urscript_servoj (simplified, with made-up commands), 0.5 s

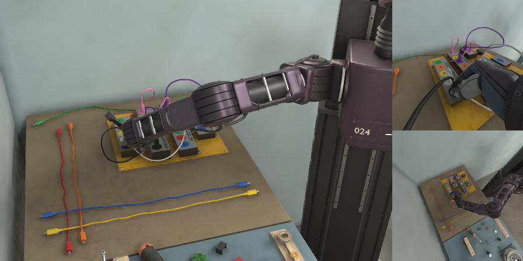R joints 102 34 119 87 2 35 -26, 113 -651 46, -21 -61 -77, -95 31 2, 0, tips 11 29 105, 14 46 106, 6 38 52, -8 36 47, -18 35 42. Torso joints 572. Base. Camera 1180 -175 829, -81 -21 -55, -24 97 -1
servoj([1.7843, 0.5949, 2.0810, 1.5255, 0.0375, 0.6152, -0.4592])
rq_move(254)
set_thumb([0.011, 0.029, 0.105])
set_index([0.014, 0.046, 0.106])
set_middle([0.006, 0.038, 0.052])
set_ring([-0.008, 0.036, 0.047])
set_little([-0.018, 0.035, 0.042])
set_torso([0.572])
set_base([0.000, 0.000, 0.0000])

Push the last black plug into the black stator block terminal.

servoj([1.6765, 0.7708, 2.1336, 1.0765, 0.1501, 1.1919, -0.2833])
rq_move(255)
set_thumb([0.018, 0.064, 0.086])
set_index([0.021, 0.013, 0.084])
set_middle([0.006, 0.037, 0.053])
set_little([-0.018, 0.035, 0.043])
set_base([0.000, 0.000, 0.0001])
